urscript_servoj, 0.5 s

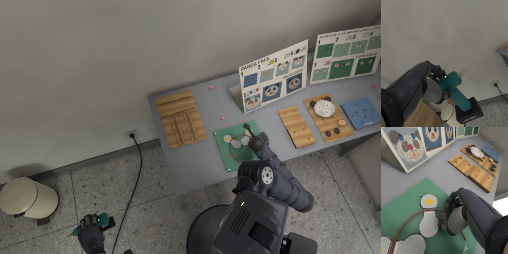R joints -50 2 49 128 7 -80 99, 77 -536 9, 27 -3 -96, -58 -80 -14, 5, tips 18 32 106, 18 61 108, 6 43 74, -10 41 65, -22 39 59. L joints 51 55 -45 115 64 -37 11, 578 135 312, 42 -38 -83, -62 55 -56, 35, tips 16 -24 124, 22 -74 126, 5 -75 125, -12 -75 122, -26 -70 109. Torso joints 741. Base. Camera 197 81 1440, 15 -37 -92, -94 -35 -1
servoj([-0.8770, 0.0342, 0.8536, 2.2369, 0.1167, -1.3995, 1.7283]) # right
rq_move(243) # right
set_thumb([0.018, 0.032, 0.106]) # right
set_index([0.018, 0.061, 0.108]) # right
set_middle([0.006, 0.043, 0.074]) # right
set_ring([-0.010, 0.041, 0.065]) # right
set_little([-0.022, 0.039, 0.059]) # right
servoj([0.8818, 0.9635, -0.7922, 2.0098, 1.1120, -0.6532, 0.1898]) # left
rq_move(161) # left
set_thumb([0.016, -0.024, 0.124]) # left
set_index([0.022, -0.074, 0.126]) # left
set_middle([0.005, -0.075, 0.125]) # left
set_ring([-0.012, -0.075, 0.122]) # left
set_little([-0.026, -0.070, 0.109]) # left
set_torso([0.741])
set_base([0.000, 0.000, 0.0000])

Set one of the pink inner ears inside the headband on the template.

servoj([-0.8553, 0.1490, 0.8915, 2.3344, 0.1428, -1.5003, 1.7007]) # right
rq_move(242) # right
set_ring([-0.010, 0.040, 0.066]) # right
set_little([-0.021, 0.039, 0.059]) # right
servoj([0.8831, 0.9618, -0.7924, 2.0103, 1.1090, -0.6551, 0.1914]) # left
rq_move(200) # left
set_thumb([0.018, -0.065, 0.106]) # left
set_index([0.020, -0.049, 0.119]) # left
set_middle([0.004, -0.064, 0.122]) # left
set_ring([-0.012, -0.069, 0.120]) # left
set_little([-0.026, -0.068, 0.109]) # left
set_base([0.000, 0.000, -0.0002])
